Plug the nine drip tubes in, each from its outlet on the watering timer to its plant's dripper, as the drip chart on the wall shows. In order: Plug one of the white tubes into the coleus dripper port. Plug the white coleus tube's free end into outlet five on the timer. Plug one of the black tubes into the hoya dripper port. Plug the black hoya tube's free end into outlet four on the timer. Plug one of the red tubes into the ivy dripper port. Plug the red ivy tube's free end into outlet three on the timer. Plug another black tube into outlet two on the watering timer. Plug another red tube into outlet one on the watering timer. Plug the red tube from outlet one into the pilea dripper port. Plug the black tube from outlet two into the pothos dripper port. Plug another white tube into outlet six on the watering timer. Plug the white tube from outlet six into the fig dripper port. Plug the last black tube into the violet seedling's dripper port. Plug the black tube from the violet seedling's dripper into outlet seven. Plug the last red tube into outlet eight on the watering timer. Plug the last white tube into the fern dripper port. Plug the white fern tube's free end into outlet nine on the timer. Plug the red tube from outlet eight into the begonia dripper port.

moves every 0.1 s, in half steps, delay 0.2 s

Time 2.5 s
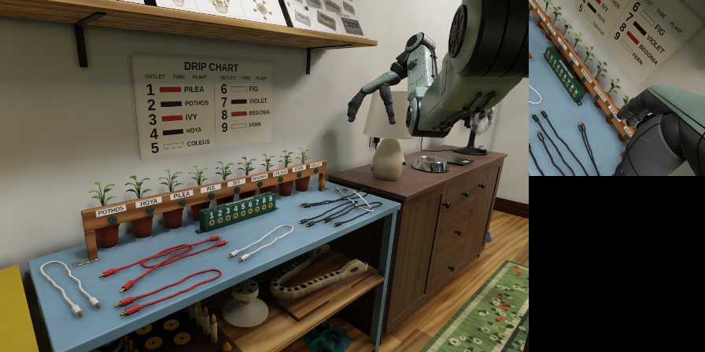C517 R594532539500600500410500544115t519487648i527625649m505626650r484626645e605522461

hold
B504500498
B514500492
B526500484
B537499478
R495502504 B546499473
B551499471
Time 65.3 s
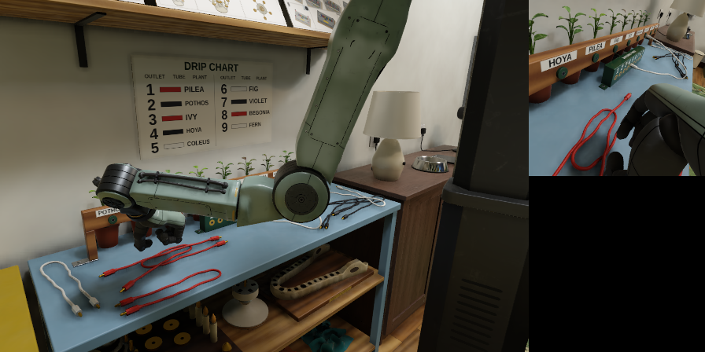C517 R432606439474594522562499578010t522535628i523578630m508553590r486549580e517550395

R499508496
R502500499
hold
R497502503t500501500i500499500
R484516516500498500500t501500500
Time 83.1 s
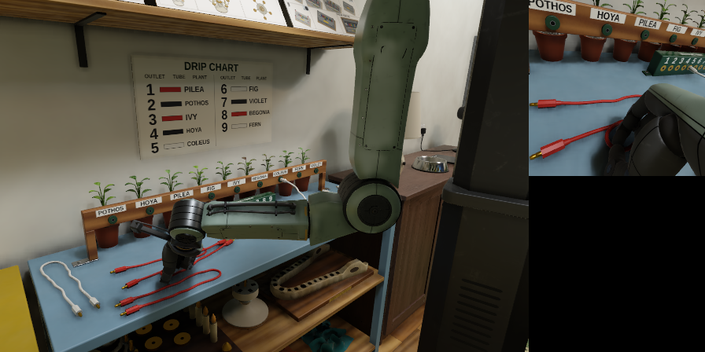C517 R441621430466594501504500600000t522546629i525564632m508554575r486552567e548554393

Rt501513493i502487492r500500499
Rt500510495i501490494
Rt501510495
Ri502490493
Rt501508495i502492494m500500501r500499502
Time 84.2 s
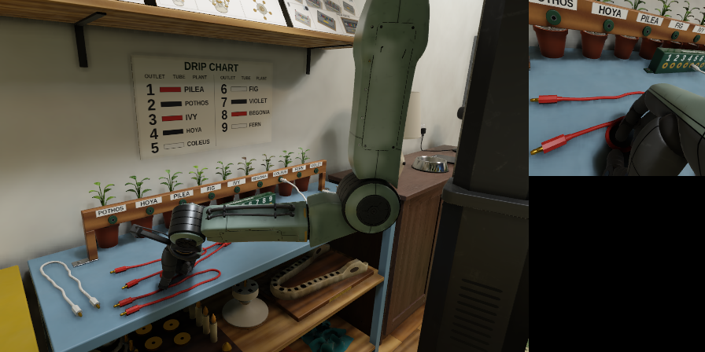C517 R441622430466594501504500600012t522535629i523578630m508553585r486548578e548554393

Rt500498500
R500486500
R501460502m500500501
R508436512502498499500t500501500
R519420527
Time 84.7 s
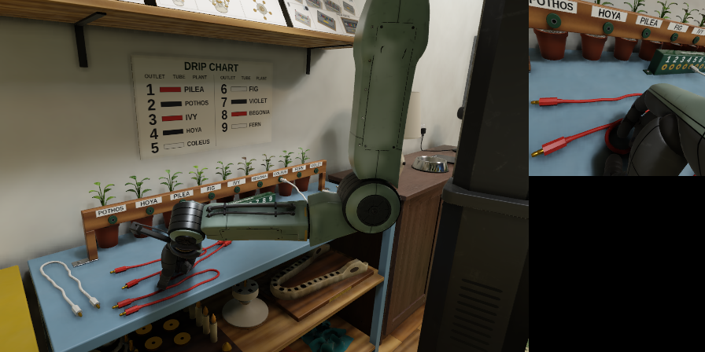C517 R441618430466594501504500600015t522532629i523580631m508552589r486548579e549554393

R529412537500498500500
R531410543500498500500
R531410545500496500500
R532408547
R532410547503498501500
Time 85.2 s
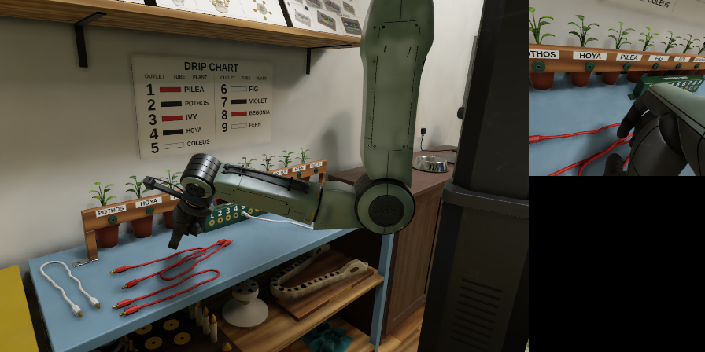C517 R448594440465594500501500600014t522533629i523580631m508552590r486548579e555554392

R532410547503498501500
R539414548502496499500
R546420552502496499500
R553434554502496499500
R560448556502496499500
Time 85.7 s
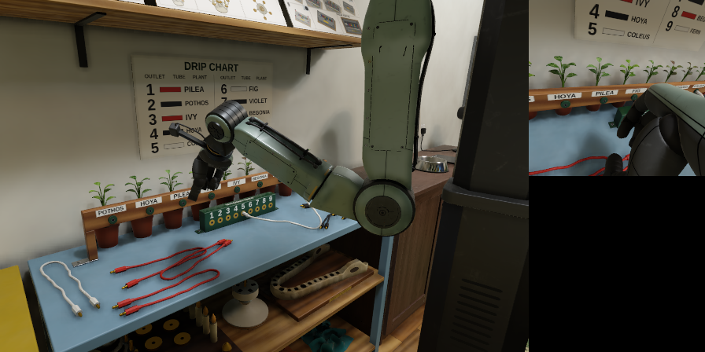C517 R459569454465594500498499600014t522533629i523580631m508552590r486548579e555554390

R565462557503496501500
R565476553503496501500
R566486548502496499500
R565494546502496499500
R565498546503498501500
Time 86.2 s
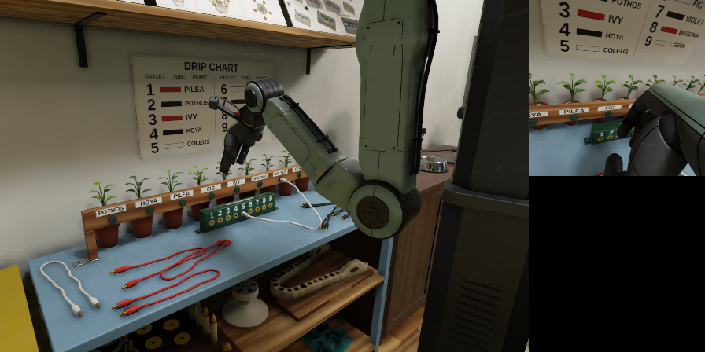C517 R477560469464593499493498600014t522533629i523580631m508552590r486548579e554553386

R565500546503498501500
R566500548502496499500
R566500548502496499500
R568500549502496499500
R571500551502496499500
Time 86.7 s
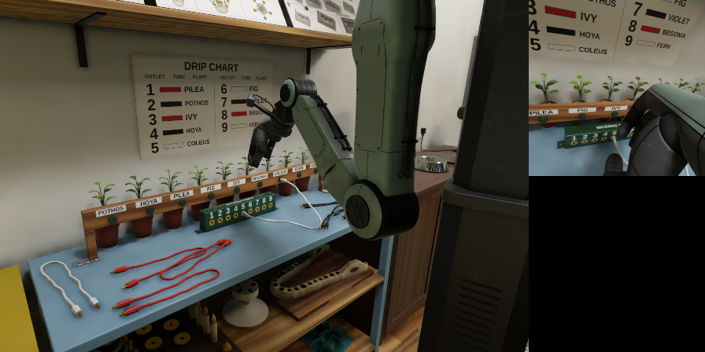C517 R495559482463593498489497599014t522533629i523580631m508552590r486548579e550554384

R573500552502496499500
R578500555500496500500
R584500559500496500500
R588500564502494499500
R588500564502494499500
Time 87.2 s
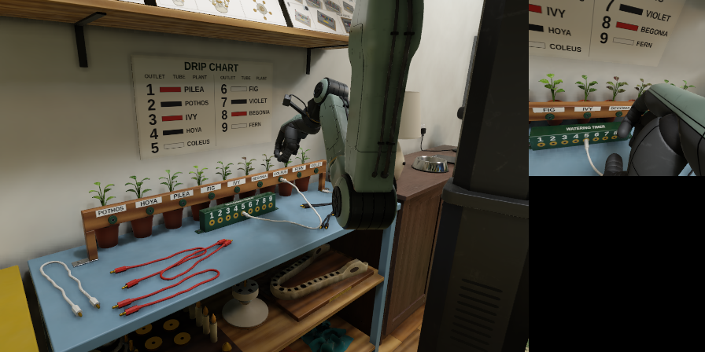C517 R517559497462592497484496599014t522533629i523580631m508552590r486548579e546554396

R587500562502494499500
R587502560502496499500
R588508558500496500500
R587516556500494500500
R586528552502494499500
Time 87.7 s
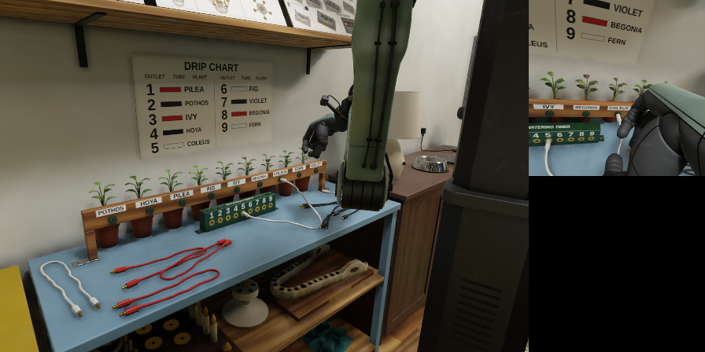C517 R539560512461592496478495597014t522533629i523580631m508552590r486548579e551552412

R587542548502496499500
R582554539502498499500
R576564532502496499500
R569576526502496499500
R566580521502498499500
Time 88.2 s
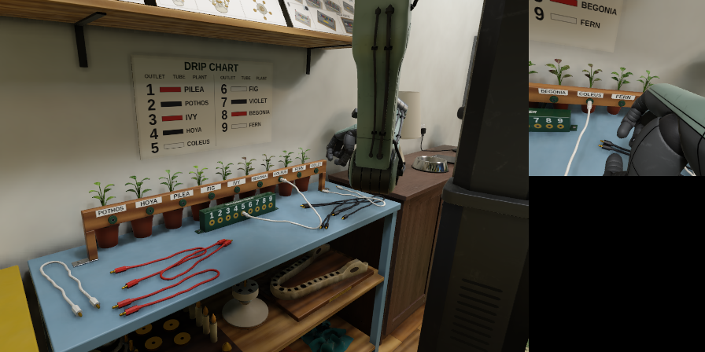C517 R564573526460591494472494596014t522533629i523580631m508552590r486548579e563547428

R563582520502498499500
R561580518
R555576514501498497500
R546570512
R535566512501500497500
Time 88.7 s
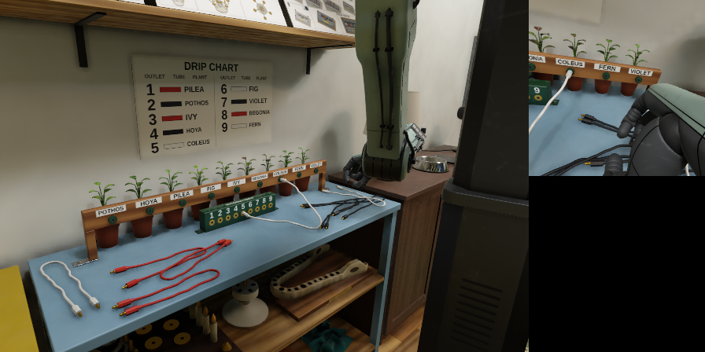C517 R582595532459591493469493595014t522533629i523580631m508552590r486548579e573541436

R516564505
R503550501
R497524499
hold
R499500498
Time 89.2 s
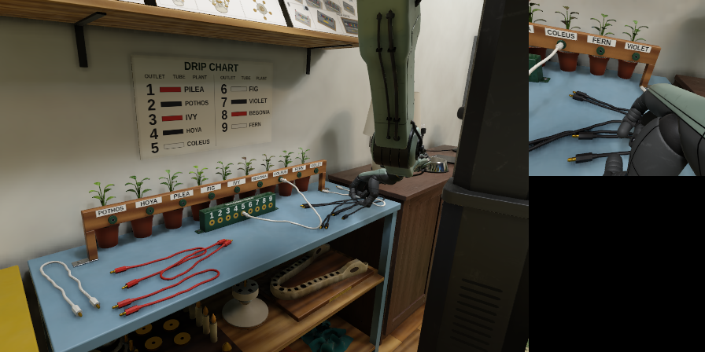C517 R586609533459591494469493595014t522533629i523580631m508552590r486548579e578537441

hold
R493506498503496501500i500499500
R477518495505490503500t500503499i500497499m500500498r500500499
R465528490509486503500t500501500i500499500m499500500r500500501
R460532488510484505500t500502499i500498499m500500499r500500499
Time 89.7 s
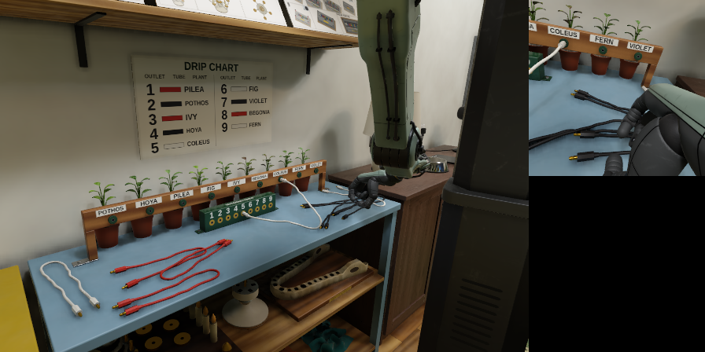C517 R584611532459591494466491593013t522533628i523579630m508552589r486548579e577537441

R465534488510486505500t500500501i500501501m500500501r500500501
R477532493507490502500
R487530494503494501500
R494524496
R499516498
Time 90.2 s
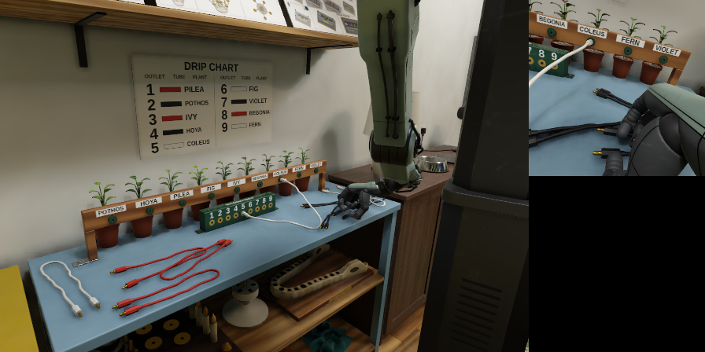C517 R576620530457590496456483588012t522535629i523579631m508552589r486548580e578535444

R499508498
Rt499499500
hold
Rt499498501
Rt499502501i500496500
Rt499504501i500494500
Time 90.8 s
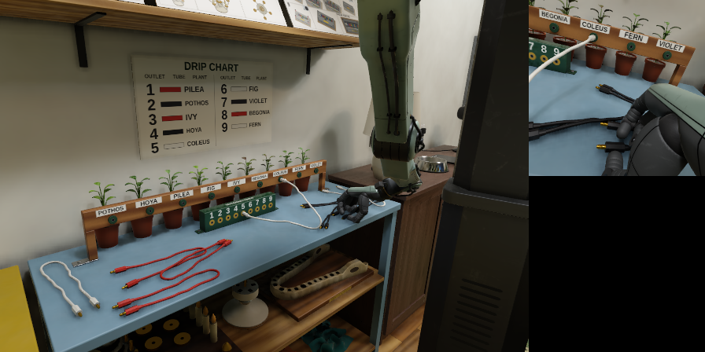C517 R576621530457590496456483588011t523535628i523579631m508552590r486548580e579534445

hold
Ri501494500
Ri501494499
Rt499501500i501494499
Rt499497500i500499499
Rt500504498i501495497m500500499r500500498
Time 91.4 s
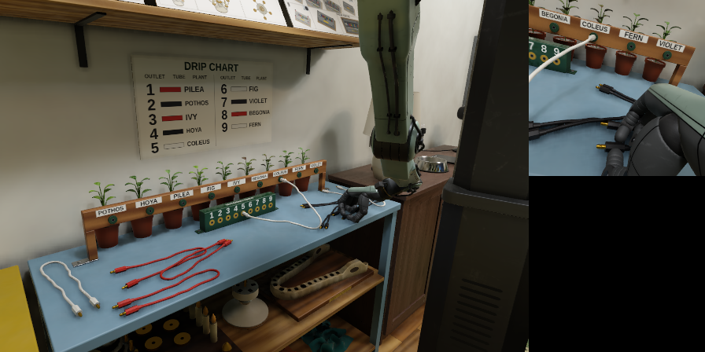C517 R576622530457590496456483588003t523539628i524570631m508552590r486548580e579534445

Rt501511495i502489494m500499496r500500496
Rt501517492i503484490
Ri503485491m500500496r500500496
Rt501517492i503483491m500500496r500500497
Rt501517492m500500496r500500497
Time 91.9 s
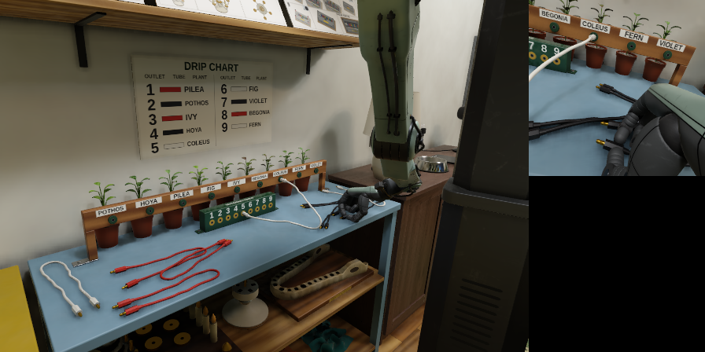C517 R576622530457590496456483588000t524541627i526567630m508552586r486548576e579534445

Ri503483490m500500496r500501497
Rt501518491m500500496r500501497
hold
Rm500500497r500501497
R500500500
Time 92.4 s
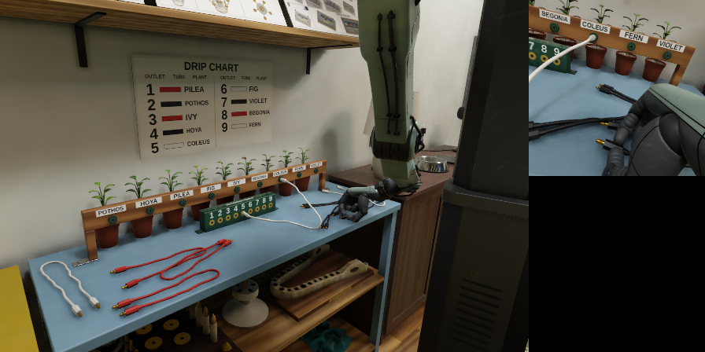C517 R576622530457590496456483588000t523541628i525567630m508552580r486549572e579534445

R500486500m500501498r500501497
R501468502500502500500t501516492i503485491m500501498r500501498
R508448506500508500500t501512494i503488493m500501498
R518432509500514500500t500509496i502491495m500501498r500502499
R528420514498522501500t501511494i501489493m500501499
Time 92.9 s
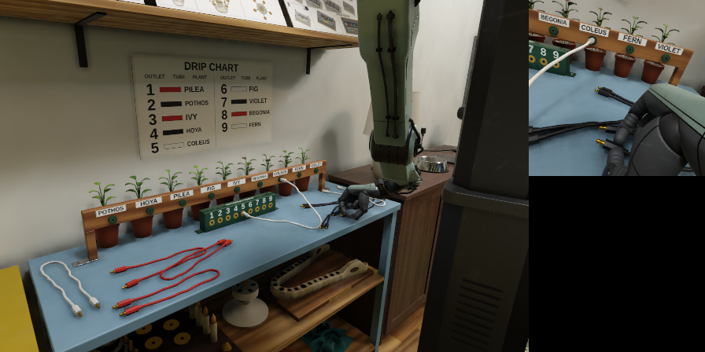C517 R577617530457590496457483589000t523541628i525567631m508553576r486551568e576538440

R534414521496528499500t501513493i500487492r500501500
R539410523497530499500t502516491i502485490
R539406523497530499500t502517491i501483489
R535404522496532499500t503518490
R529402518496532499500
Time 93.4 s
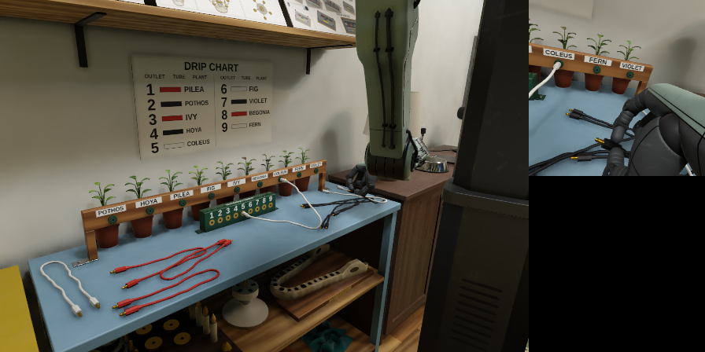C517 R585594535458591505479485597000t522541628i527567631m508554575r486552567e572542433

R506408506497532499500
R479420492497530499500
R455434479497526499500
R433448467498522501500
R413464459498518501500
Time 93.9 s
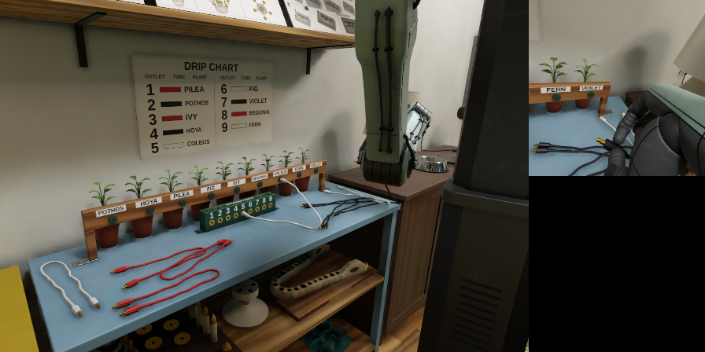C517 R587569537462592514509488599001t521541629i525567631m508554575r486552567e566546427

R407476452498514501500
R404480451498512501500
R404482451496512501500
R405482453496512501500
R407482452498510501500
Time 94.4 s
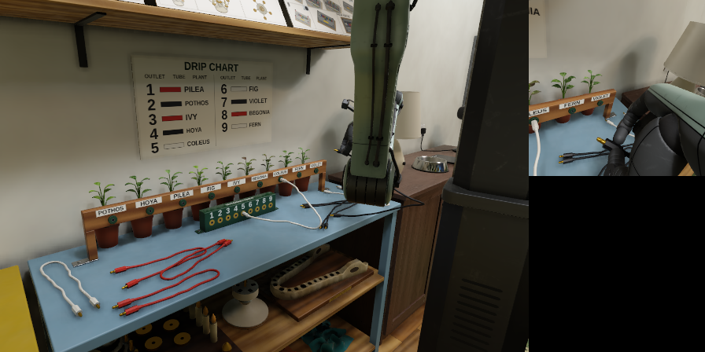C517 R563560525466592519526490596001t522541629i525567631m508554575r486552567e552552411

R407482452498510501500
R407482452496512501500
R407482454496512501500
R413482457498510501500
R419482459499510503500
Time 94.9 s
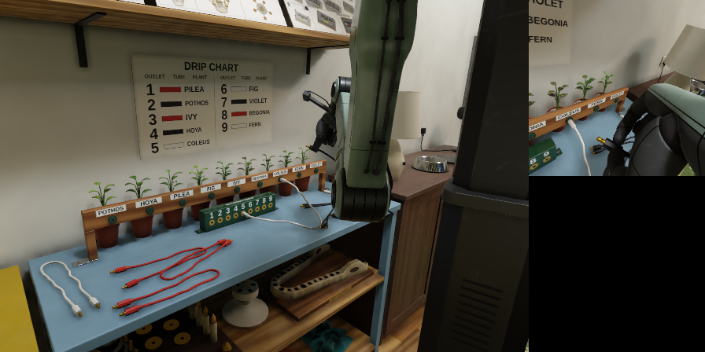C517 R538554512468592522538491592001t522541629i525567631m508554575r486552567e546554398

R422484460499510503500
R425484461498508501500
R425486461496508501500
R423488464496510501500
R423492464496510501500
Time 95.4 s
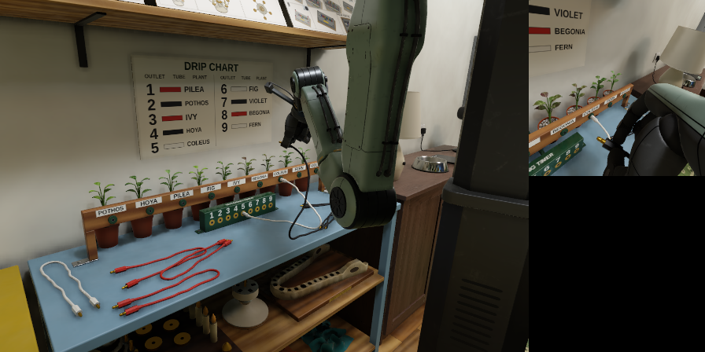C517 R518550502470592525547492588001t522541629i525567631m508554575r486552567e546554394

R421498464496508501500
R419506463496508501500
R416516462496510501500
R411526459496510501500
R409536460496510501500
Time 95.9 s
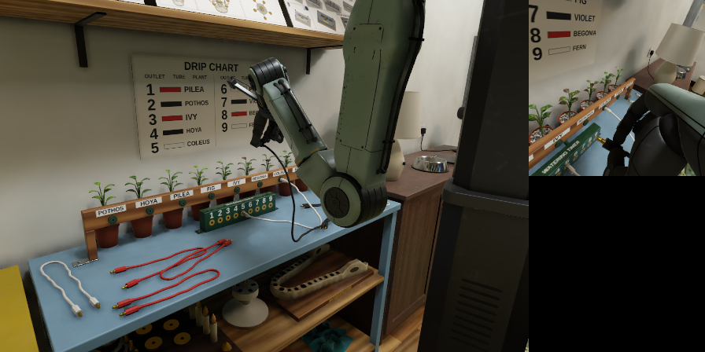C517 R496548491472592526556493583001t522541629i525567631m508554575r486552567e542554398

R411546464494510502500t505519490
R413554465494510500500
R416558466496510501500
R417560466496510501500
R419560465494510502500
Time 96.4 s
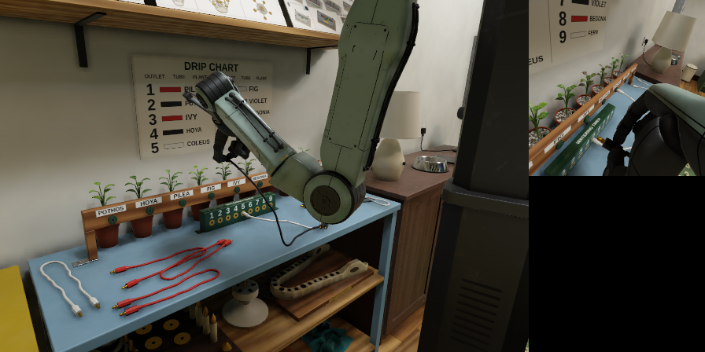C517 R470561479475593528566495575000t523541629i525567631m508554575r486552567e532553401

R417558466494508502500
R418558468496508501500
R418558468497510503500
R417556466497510503500
R424558472496508501500
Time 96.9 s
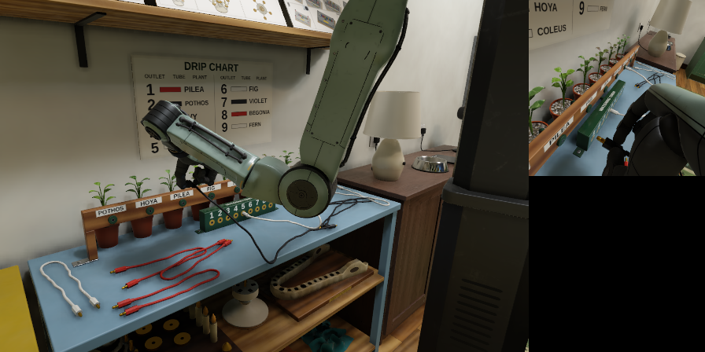C517 R447577470477593528573497568000t523541629i525567631m508554575r486552567e517549403

R432560486496506501500
R450556501497504503500
R466550513
R482534514
hold
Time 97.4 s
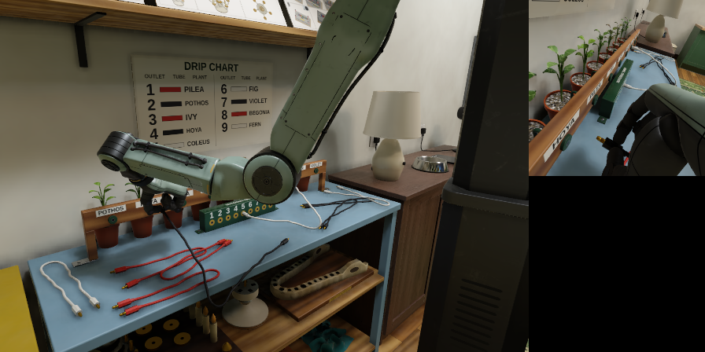C517 R429594466478593528578499563000t523541629i525567631m508554575r486552567e503544405

hold
Rt503516491i502485491
Rt503512494i501489494r500500499
Rt503508496i500493496m500501499
hold
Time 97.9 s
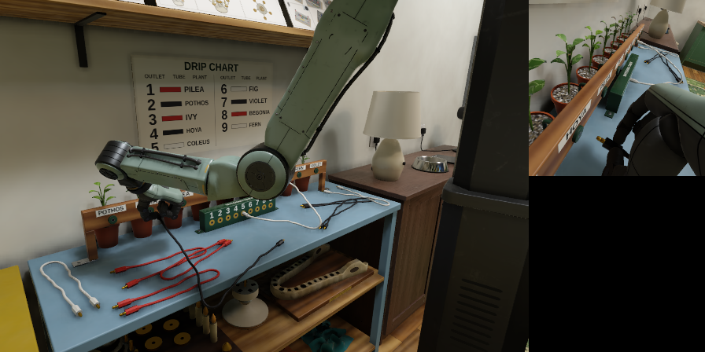C517 R427596467477593528578500563000t524541629i526566631m508554575r486552567e502543406

Rm500500501
Rr500500501
hold
hold
R494500506494496494500
R488500514488490489500
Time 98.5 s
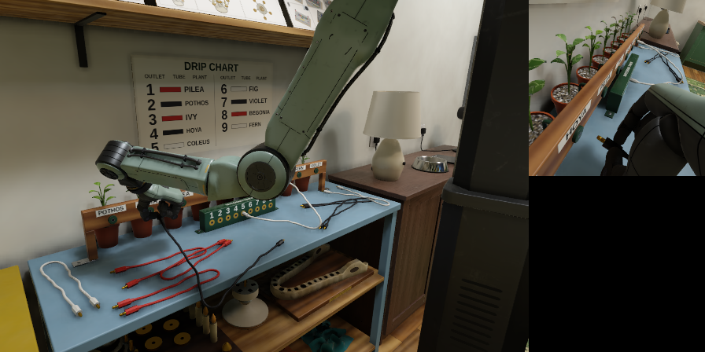C517 R427596467477593528578500563001t525540629i525567631m508554576r486552567e502543406

R487498517486488488500t501509495
R486498515486488488500
R487498513491492492500
R491498511497496497500
R492500509
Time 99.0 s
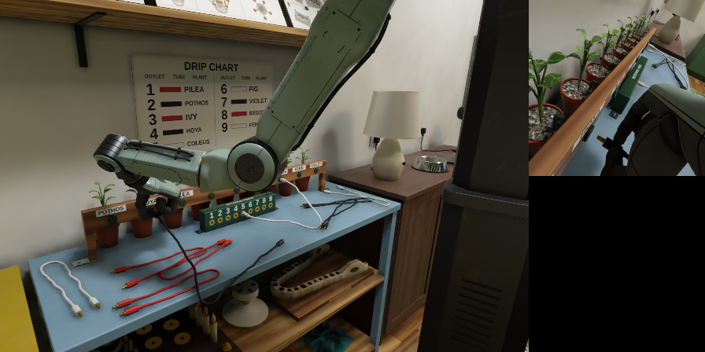C517 R424597470485598516572500570001t525541629i525567631m508554576r486552567e496539410

R492498509
R496500506
hold
Rt502511494i502490494
Rt502513493i503489493
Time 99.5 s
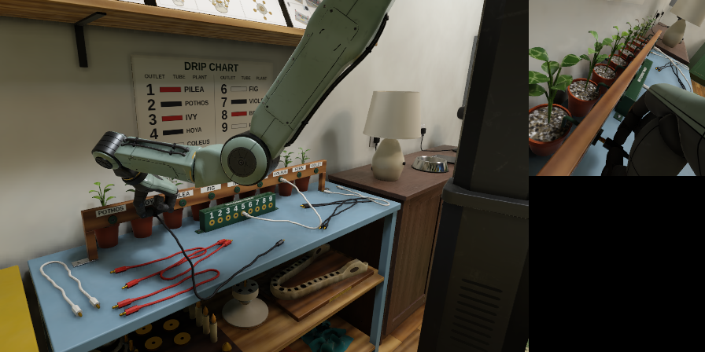C517 R423597472485598515571500571001t524541629i525567631m508554576r486552567e494538411

Rt502516491i503486491
R495498504t502517490i503484490
R490494503t502518490i502483488
R489494504i503483489
R489498506
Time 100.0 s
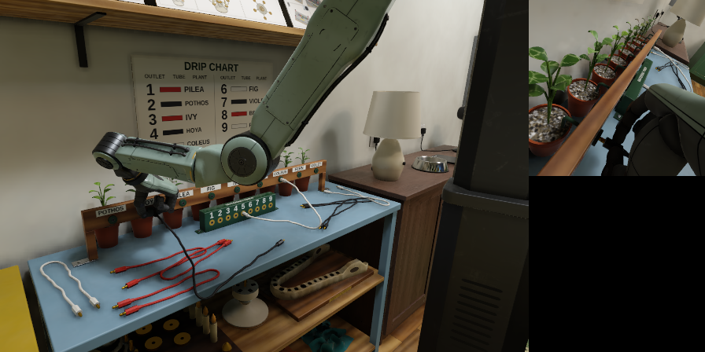C517 R423596472485598515571500570000t524541628i525567631m508554576r486552567e494538411

R487498506
R486496509
R484496509
R482496510
hold
